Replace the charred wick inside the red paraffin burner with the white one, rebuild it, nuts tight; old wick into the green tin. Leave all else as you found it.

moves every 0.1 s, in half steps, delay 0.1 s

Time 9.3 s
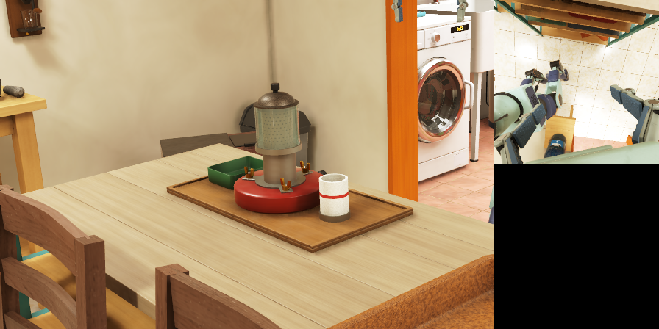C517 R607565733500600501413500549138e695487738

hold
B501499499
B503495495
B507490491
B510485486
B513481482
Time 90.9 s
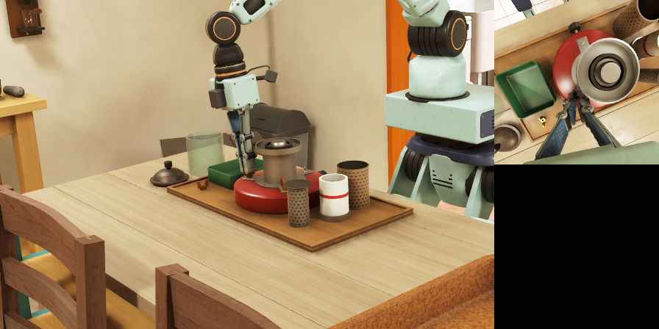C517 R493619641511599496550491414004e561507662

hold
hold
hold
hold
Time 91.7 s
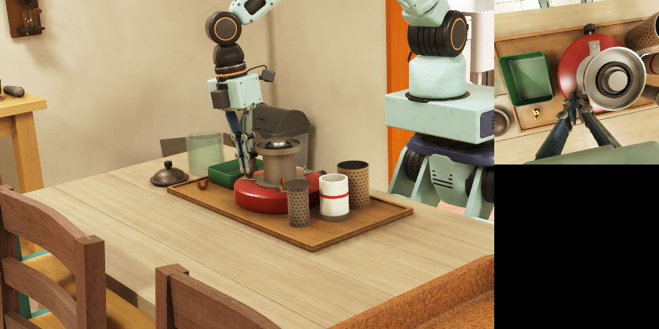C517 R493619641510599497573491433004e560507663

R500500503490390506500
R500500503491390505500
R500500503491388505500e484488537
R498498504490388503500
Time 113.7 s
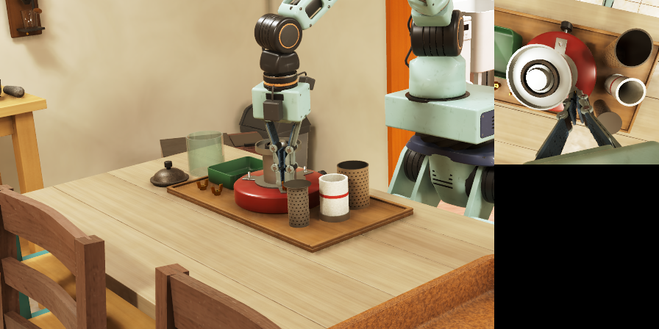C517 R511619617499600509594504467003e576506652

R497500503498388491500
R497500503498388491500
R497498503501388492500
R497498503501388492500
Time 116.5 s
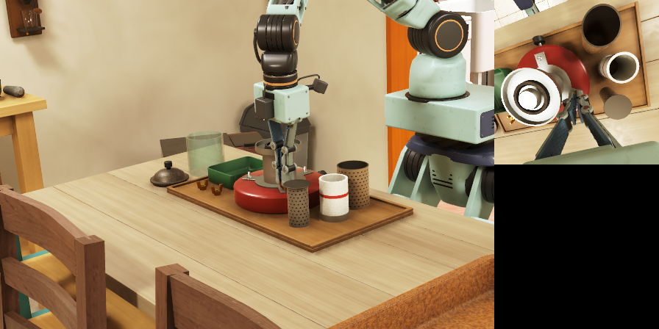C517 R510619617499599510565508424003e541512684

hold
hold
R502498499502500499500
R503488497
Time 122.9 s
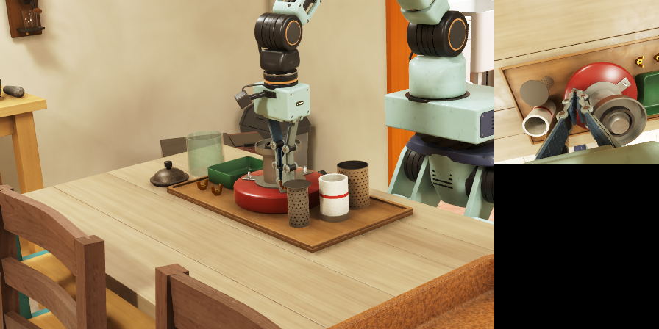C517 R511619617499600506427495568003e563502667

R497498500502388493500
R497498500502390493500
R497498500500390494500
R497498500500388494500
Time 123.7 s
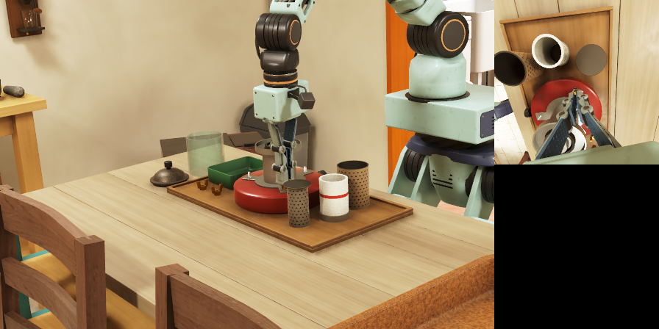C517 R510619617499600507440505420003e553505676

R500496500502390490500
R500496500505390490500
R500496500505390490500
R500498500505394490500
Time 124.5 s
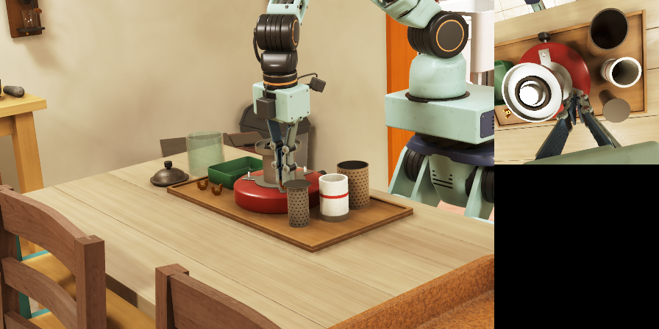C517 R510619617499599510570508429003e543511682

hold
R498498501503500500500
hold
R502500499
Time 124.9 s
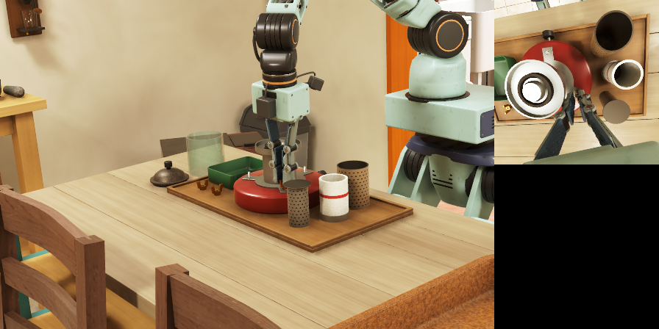C517 R510618617499599511572508431011e543511682

R503488497
R502478496500508500500
R502482496498548504500
R502494496499590508500
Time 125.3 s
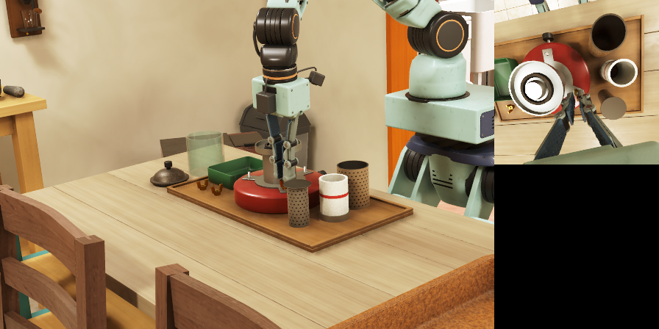C517 R510615617499599511567509426011e544510682

R502498496499608511500
R500498497499614511500
R500498500499614511500
R500500500499614511500
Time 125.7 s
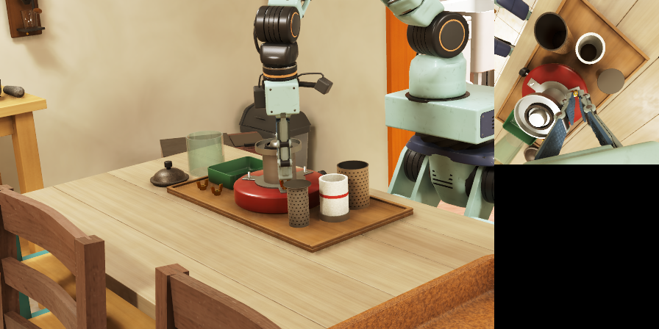C517 R510615616499599510491510401011e549507678

R502502499499612511500e520490486
R500500500499614511500
R500500500499614511500
R500500500499614511500
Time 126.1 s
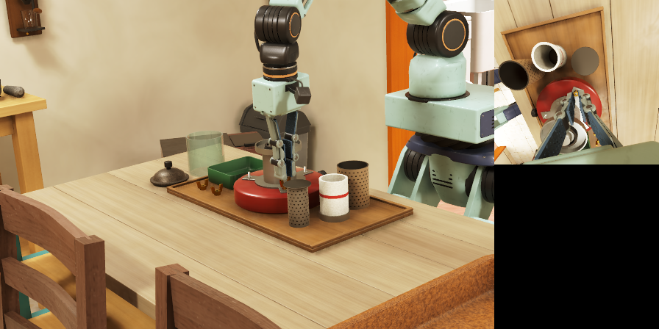C517 R510615616499599510418505442011e554505674

R500500500499612511500
R500500500499614511500
R500500503499612511500
R500500506499608511500
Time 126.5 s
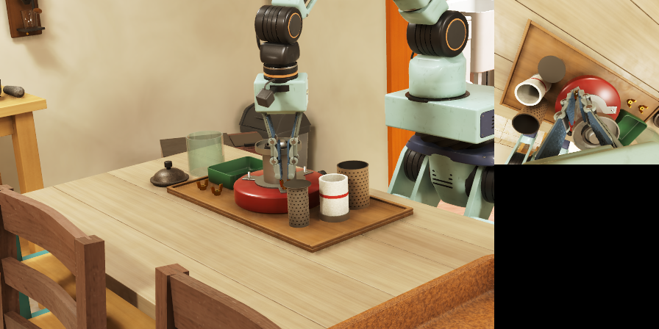C517 R511615616499599510403496524011e559503670

R500500506501590510500
R500502503501566507500
R498508501500536503500
R498516501
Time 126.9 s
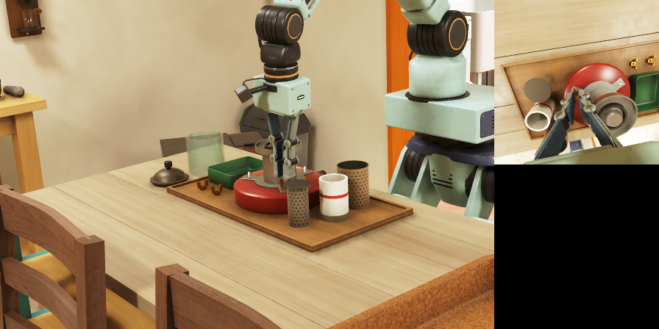C517 R510615617498599511434491574011e563502666

R501518502500496500500
R501514502500492500489
R500506500500494500500
hold
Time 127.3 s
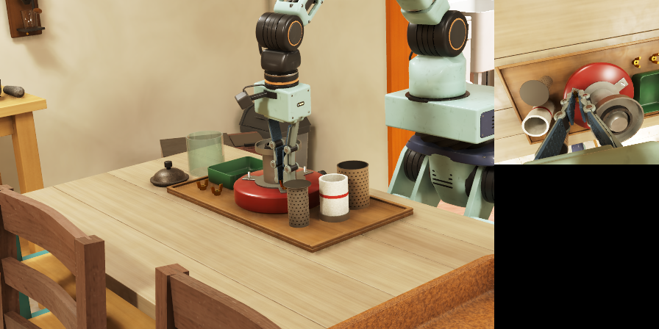C517 R510618617498599511433491573007e563503666

hold
hold
hold
hold
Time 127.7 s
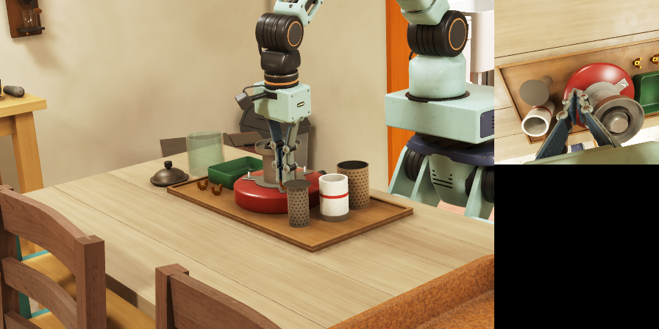C517 R511619617498599511432491573003e562504666

hold
hold
R498500501500470497500
R498500501500436494500
R498500501501410492500
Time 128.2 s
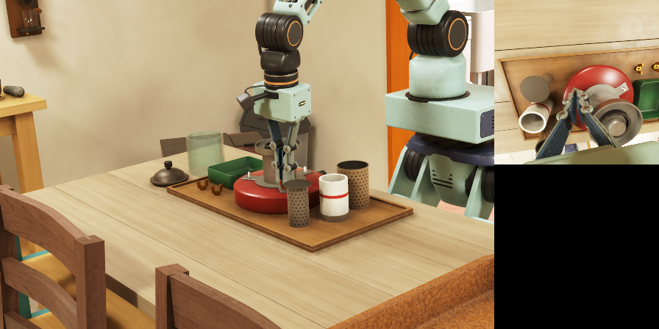C517 R511619617498600510422493562003e562503667

R498500501502392490500
R498500501499386490500
R498498501499384490500
R498496501499384490500
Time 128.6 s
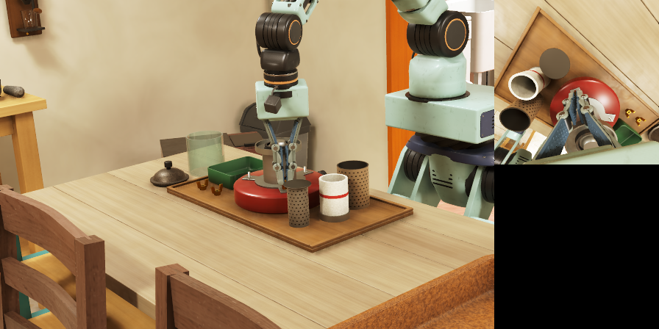C517 R510619617499600508401500487003e557503671

R498496501498386491500
R498494501498406494500
R498494501498434494500
R500498500500466497500
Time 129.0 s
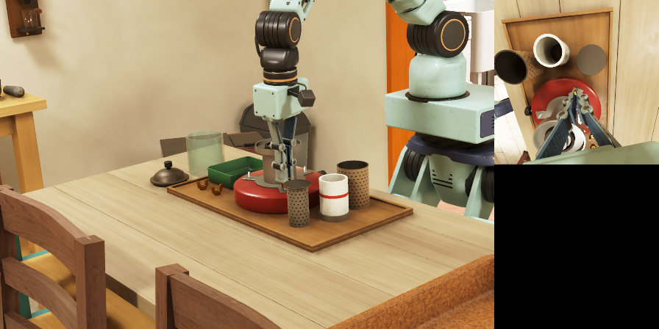C517 R510618617499600506437504422003e553504677

R500500500502490499500
R500500500500498500500
hold
hold
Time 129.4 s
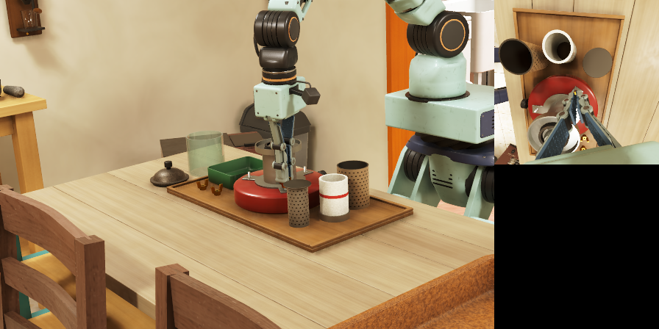C517 R510618617499600506445505416003e551505678

hold
hold
hold
R501502502
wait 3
R500488500
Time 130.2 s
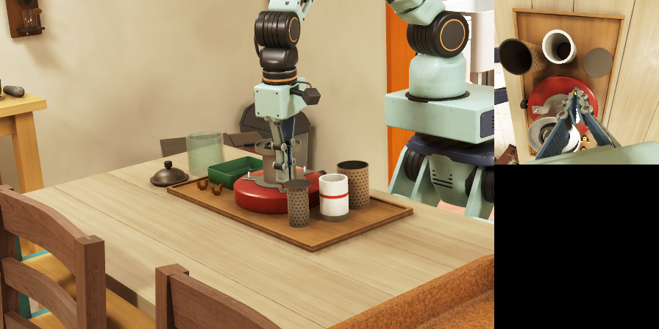C517 R510618617499600506445505416003e552505678

R500476497
R502468490
R504464480500504500500
R510460475500526500500
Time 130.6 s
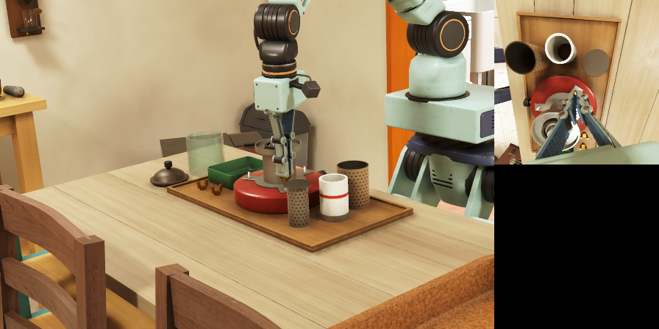C517 R510614617499600506445505417003e553503678

R519456470500554503500
R537460450498582504500
R551470427495602504500
R559492418495612504500
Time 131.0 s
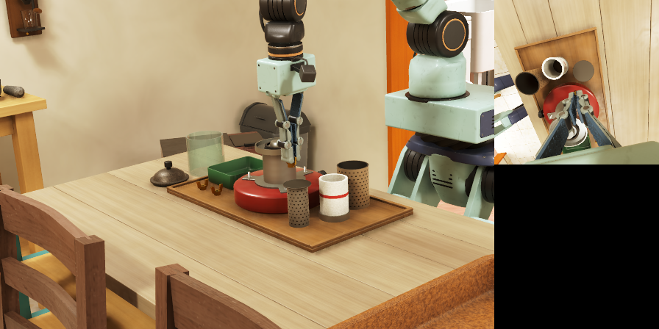C517 R515605609500600505418503443003e558501674

R557518419495614504500
R549548432497614503500
R540572445496614501500
R525590465496610501500
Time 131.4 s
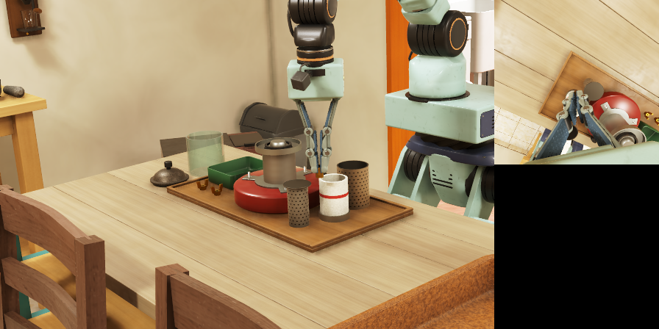C517 R527608592499600503403499524003e565505661

R511590482496600501500
R503572495496562501500
R500548500
R500526500
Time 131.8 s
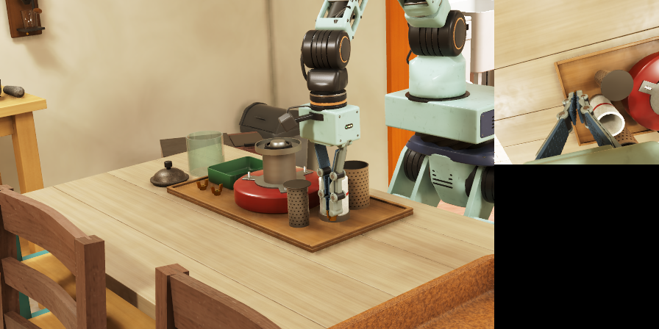C517 R530626586499600501439499579003e568511652

R500514500
R500506500
R500504500500500500512
hold
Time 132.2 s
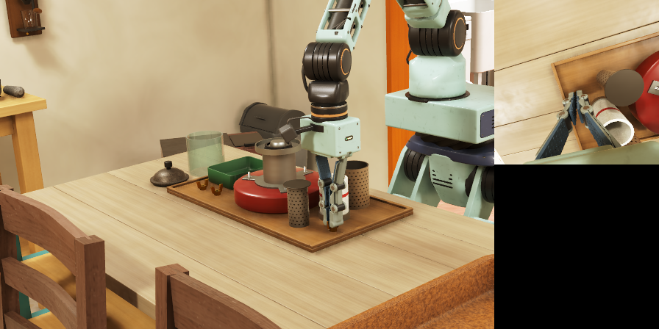C517 R530630586499600500440500580003e567513651

hold
hold
hold
hold
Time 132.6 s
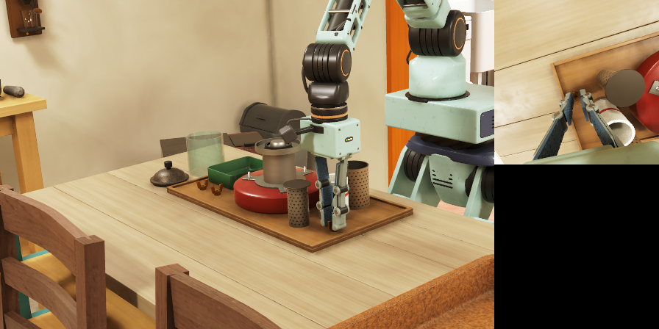C517 R530630586499600500440500580018e567513651

hold
R498484501
R498464501e497486515
R498438504
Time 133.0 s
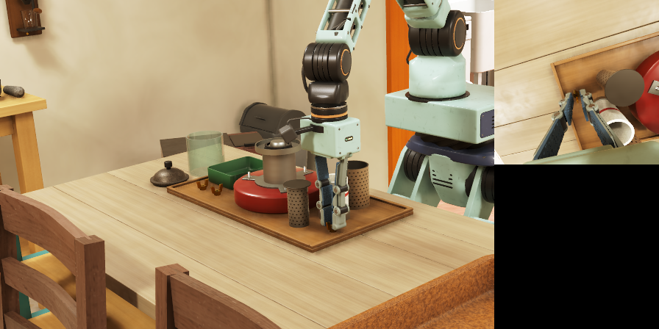C517 R530629586499600500440500580018e567512652

R495418510
R491406523
R484406537502500499540
R473416555502500499540
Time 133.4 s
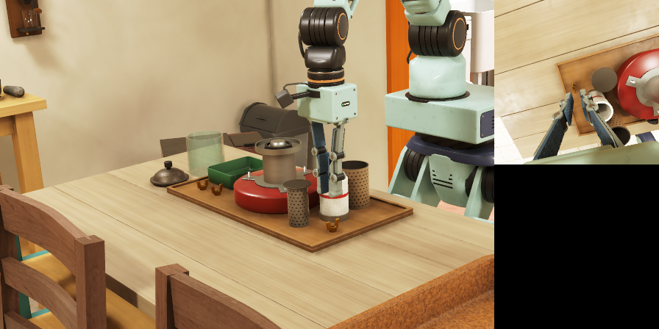C517 R529613589499600500440500580018e569505658

R466432568500500500540
R460450582500500500540
R457466592502500499540
R454486594502500499540
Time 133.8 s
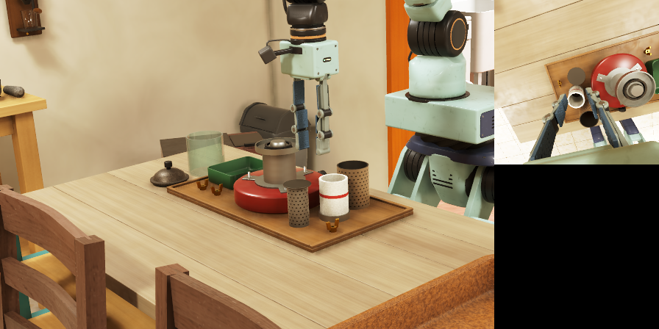C517 R522597604499600499440500580052e571495671

R453500596502500499540
R455512591500500500532
R458520583501500502500
R470522563
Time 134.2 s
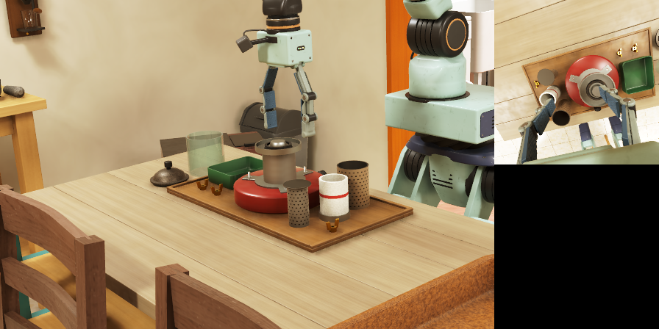C517 R513596625500600499440501580109e571491681

R481522540
R492514518
hold
R500500500
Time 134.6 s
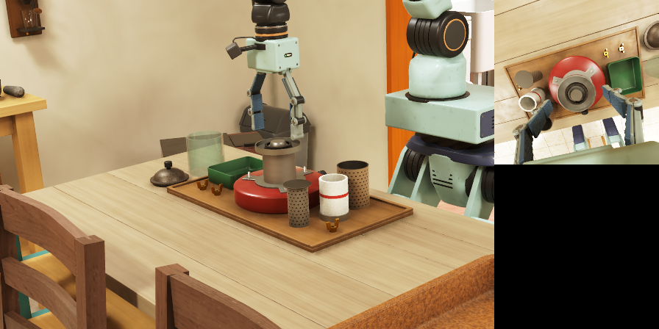C517 R508600635500600500440500580112e570490684

hold
R500502500
R500516500
R502534499
R502540499
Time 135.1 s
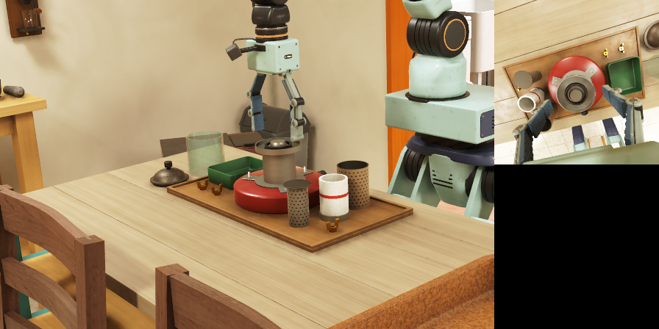C517 R508602635499600500440500580112e569491684

R502538499
R500526500
R500512500
hold
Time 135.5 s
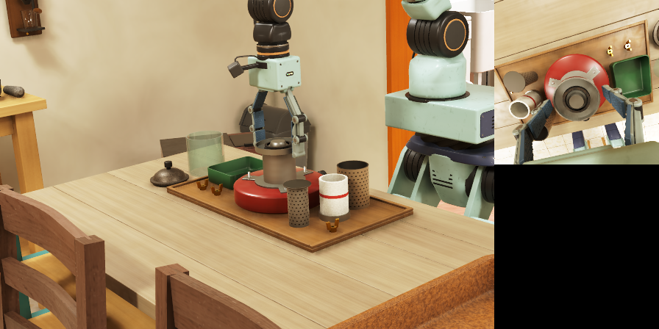C517 R509609634500600500440500580112e567493682

hold
R500500500500500500472
hold
hold
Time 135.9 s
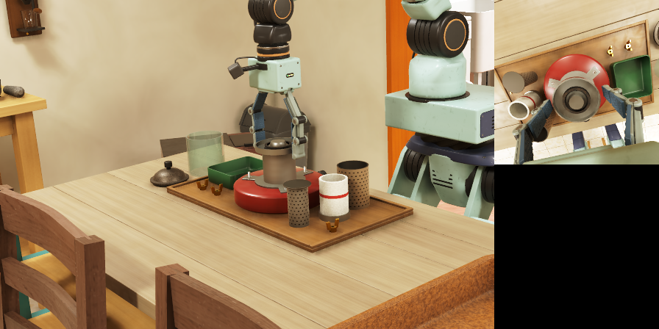C517 R509610635499600500440500580111e567493682

hold
hold
hold
hold
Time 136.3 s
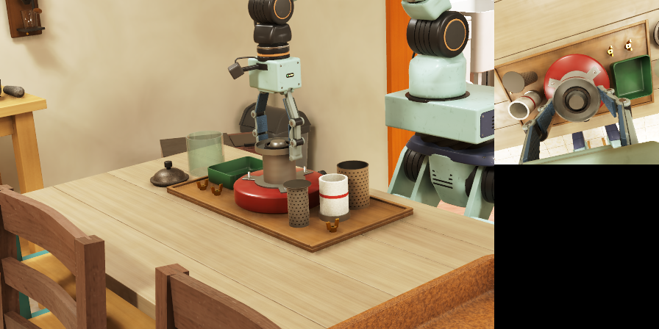C517 R509610635499600500440500580093e567493682

hold
R500484500
R500466500
R499440498
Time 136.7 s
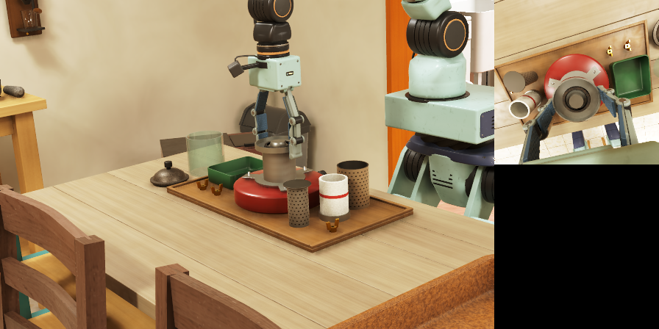C517 R509608635500600500440499580093e567492682

R500422500
R500412500
R503410497
R515420487
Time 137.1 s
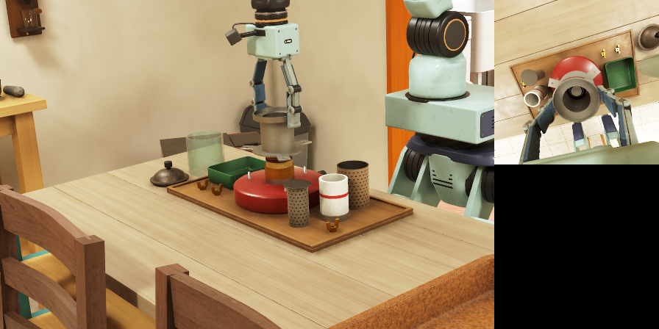C517 R509591635499600500440499580093e572489685

R531438471
R552464450
R569486436
R578504431
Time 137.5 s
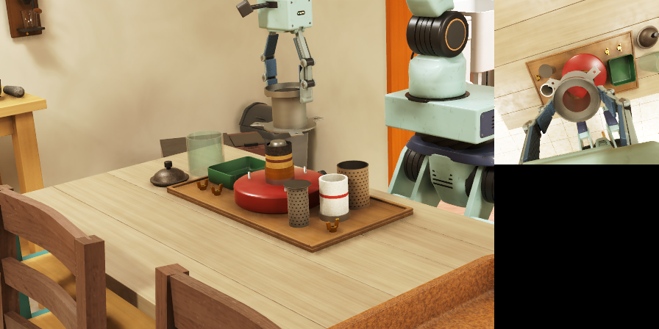C517 R517580626499600500440499580093e577486686

R575516431
R573524432
R575528434
R573530435
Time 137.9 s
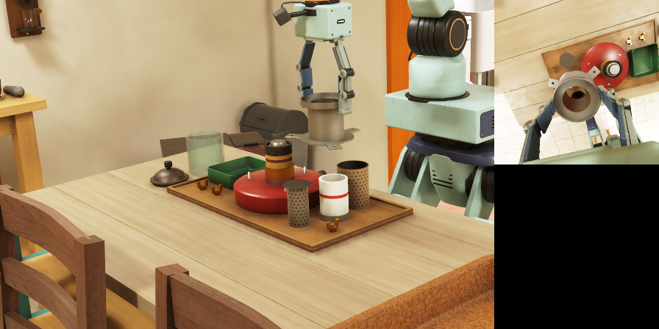C517 R533584611499600501440499580093e581487681

R573534435
R570538435
R569540436
R567544437
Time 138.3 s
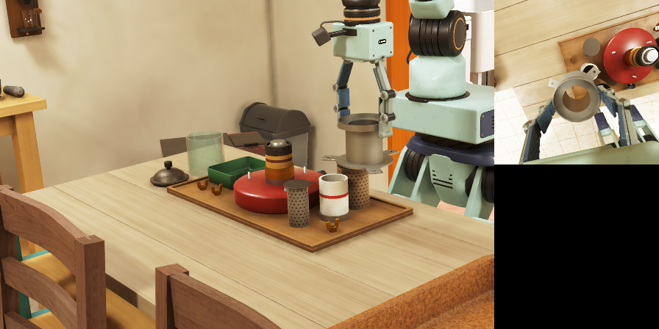C517 R548592596499600501440499580093e582490672

R567546437
R566552441
R563558444
R552564453
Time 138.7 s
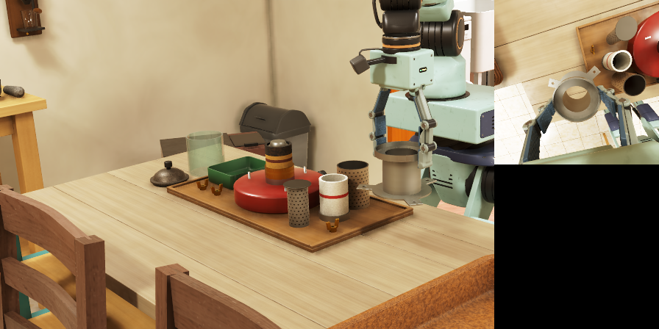C517 R562603582499600500440499580093e584496661

R538566465
R520564483
R505554496
R498534501
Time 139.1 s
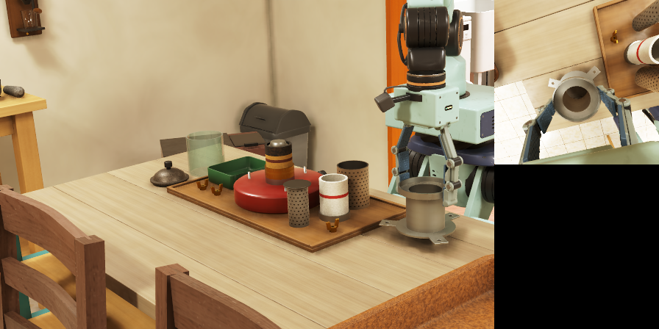C517 R569618576499600500440499580093e585504651

R498516501
hold
R498502501500500500519
hold
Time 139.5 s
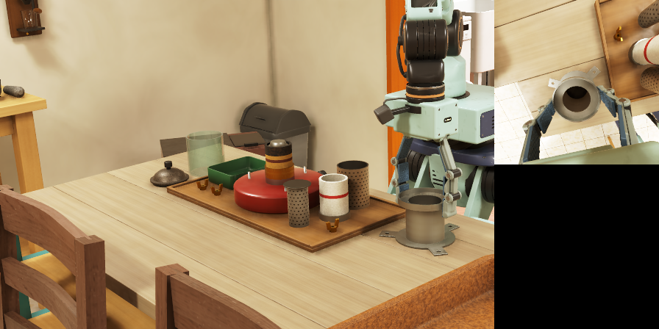C517 R569622576499600500440500580093e584505650

hold
hold
hold
hold
R500478500
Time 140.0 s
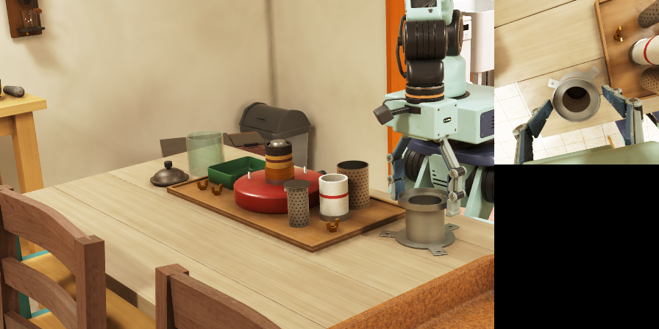C517 R569622576499600500440500580112e584505650

R497454503
R486440515
R469440529
R450448546
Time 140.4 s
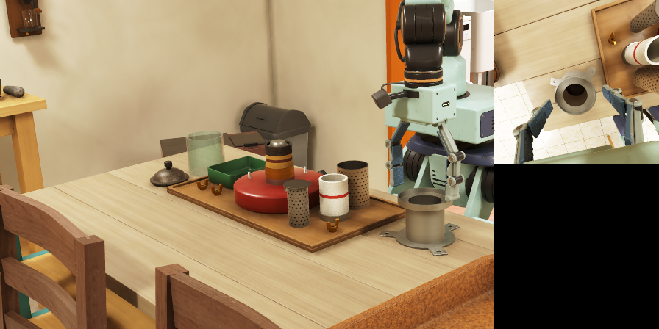C517 R568614577499600500440500580112e584502653

R436460557502500499462
R430470565
R430476565
R428480567
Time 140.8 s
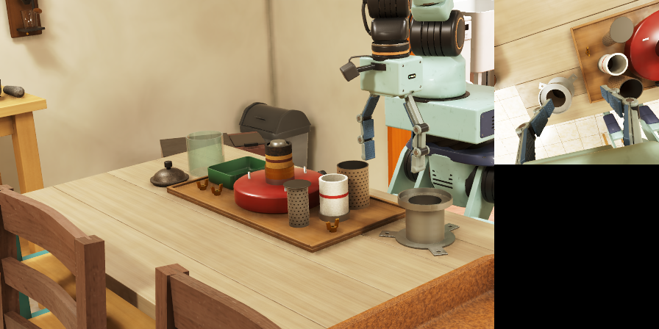C517 R555604589500600500440500580101e582495664

R428486567
R425488566
R425488566
R428490567
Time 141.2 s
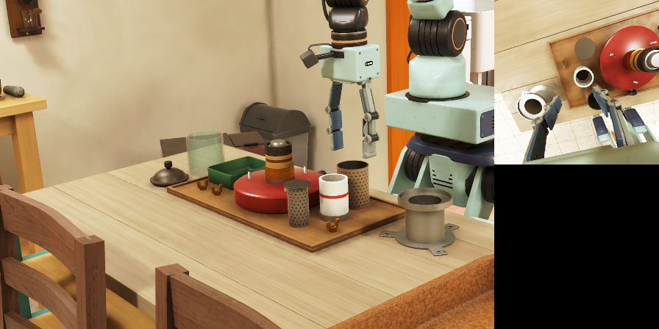C517 R540601604500600500440500580074e578491673

R427492568
R427494568
R425496566
R430496563
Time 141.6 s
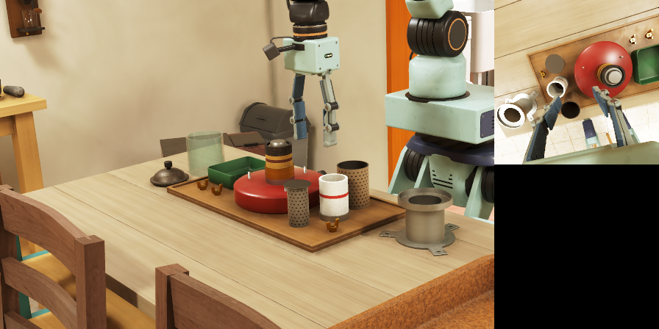C517 R524599620500600500440500580074e575490680

R434496559
R450498546
R468500530
R485500516
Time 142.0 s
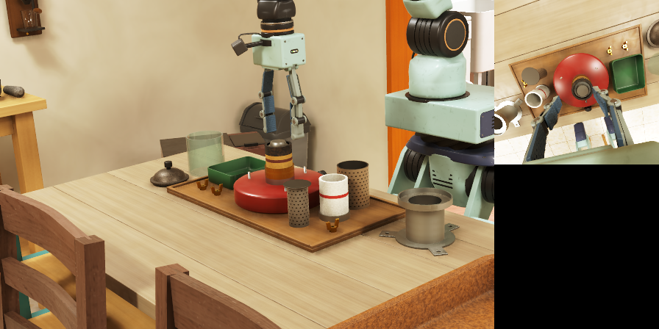C517 R511598633500600500440500580074e571490684

R495500504
hold
hold
R500522500
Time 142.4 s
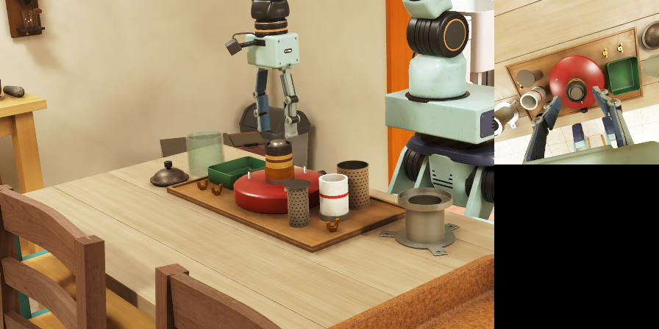C517 R509598635500600500440500580074e570490684

R500544500
R500562500
R500570500
R500566500
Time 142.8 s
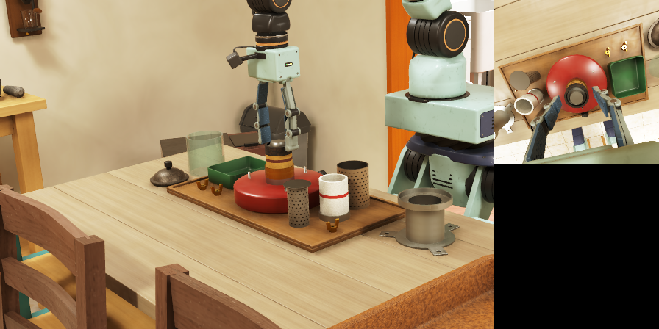C517 R509606635500600501440499580074e567492682

R499550498
R499528498
R500512500498500501500
hold
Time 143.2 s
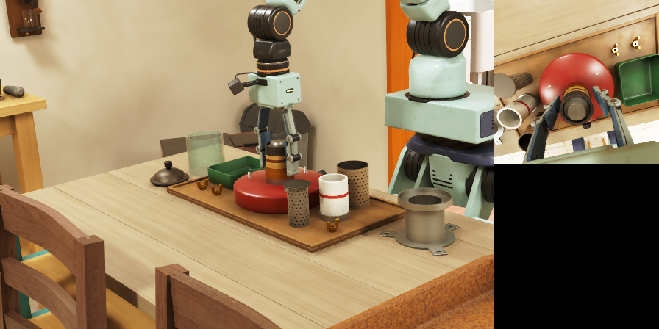C517 R508618634500600501440499580074e563496679

hold
hold
R500500500500500500478
hold
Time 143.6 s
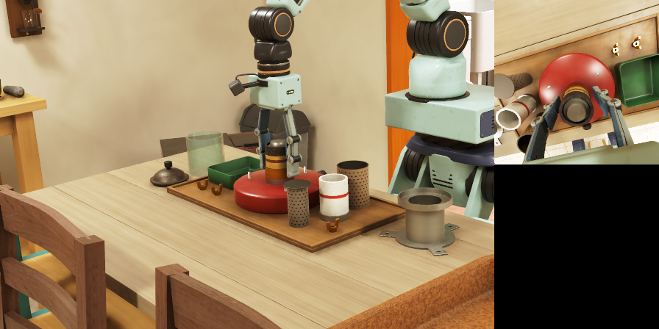C517 R509618634500600500440500580074e563495679

hold
hold
hold
hold
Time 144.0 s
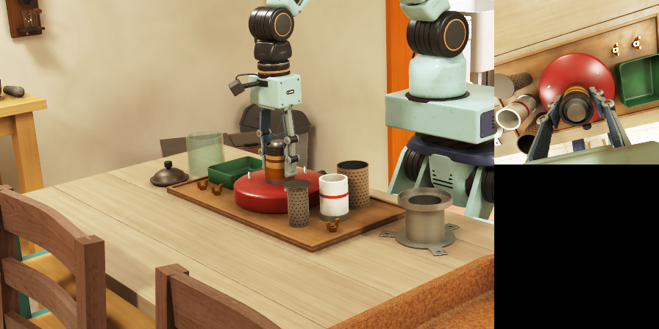C517 R509618634500600500440500580059e563495679

hold
R500500500500500500490
hold
hold
hold
